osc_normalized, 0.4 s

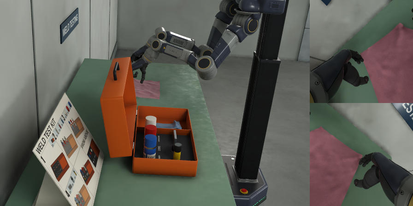R 595 -110 87, 0 1 -100, 100 -5 0, 53, tips 15 13 125, 24 81 126, 6 81 125, -10 40 66, -22 39 59. L 606 122 88, 0 0 -100, -100 5 0, 52, tips 15 -13 124, 23 -80 125, 7 -80 126, -10 -40 66, -21 -39 60. Base. Camera 555 2125 837, -3 -92 -40, -100 0 7

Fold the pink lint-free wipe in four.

[-0.001, 0.024, -0.134, 0.000, 0.000, 0.000, -0.09, 0.000, 0.000, 0.000, 0.000, 0.000, 0.000, 0.000, 0.000, 0.000, 0.000, 0.000, 0.000, 0.000, 0.000, 0.000, -0.014, -0.003, -0.138, 0.000, 0.000, 0.000, -0.09, 0.000, 0.000, 0.000, 0.000, 0.000, 0.000, 0.000, 0.000, 0.000, 0.000, 0.000, 0.000, 0.000, 0.000, 0.000, 0.000, 0.000, 0.000]
